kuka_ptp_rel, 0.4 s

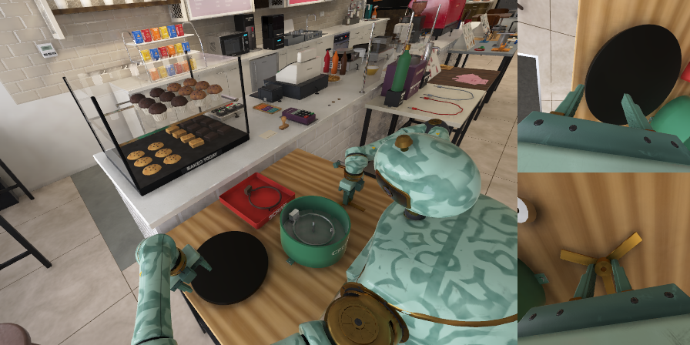R joints 129 72 -123 134 -119 93 -147, 396 -298 18, 0 0 -100, 0 -100 0, 29. L joints 100 67 -80 95 137 -104 61, 533 345 68, 0 -31 -95, 0 -95 31, 69. Torso joints 196. Base. Camera 90 442 730, 61 -52 -59, -69 -72 -8

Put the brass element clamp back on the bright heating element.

R: PTP_REL {A1 10.72, A2 0.25, A3 1.11, A4 0.01, A5 6.40, A6 8.32, A7 -5.18}
R: GRIP(0.3)
L: PTP_REL {A1 0.21, A2 0.06, A3 0.05, A4 0.10, A5 0.17, A6 -0.20, A7 0.17}
SET_torso({t1 -1.3})
